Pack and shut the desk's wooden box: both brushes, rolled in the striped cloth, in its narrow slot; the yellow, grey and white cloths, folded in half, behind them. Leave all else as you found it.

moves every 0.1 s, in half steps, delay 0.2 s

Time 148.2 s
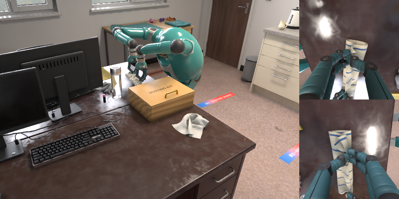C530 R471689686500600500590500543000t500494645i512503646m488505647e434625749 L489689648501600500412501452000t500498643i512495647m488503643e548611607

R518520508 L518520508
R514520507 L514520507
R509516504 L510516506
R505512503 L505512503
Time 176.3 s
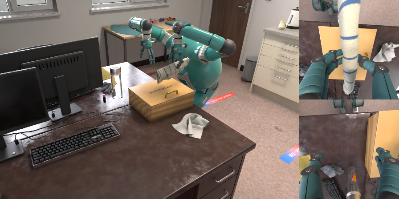C530 R498642637500600500555500416126t500425645i512574647m488574647e474596706 L545636589500600500555500417023t500522645i512481647m488484647e612598563

B500511500
B500511500
B500510500
B500510500
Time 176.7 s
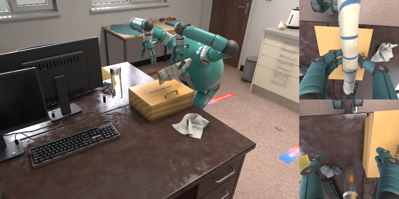C530 R500642633500600500555500416126t500425645i512574647m488574647e476596702 L548636585500600500555500417023t500522645i512481647m488484647e615598560

B500510500
B500510500
B500509500
B500509500
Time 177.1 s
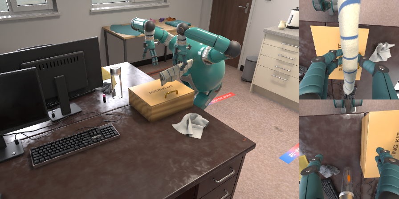C530 R503642629500600500555500416126t500425645i512574647m488574647e479596698 L550636581500600500555500417023t500522645i512481647m488484647e617598556

B500508500
B500507500
B500506500
B500505500
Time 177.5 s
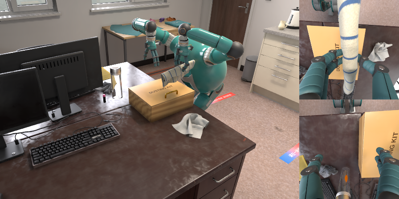C530 R505642626500600500555500416126t500425645i512574647m488574647e481596695 L552636578500600500555500417023t500522645i512481647m488484647e619598552

B499505500
B499504500
B500503500
hold
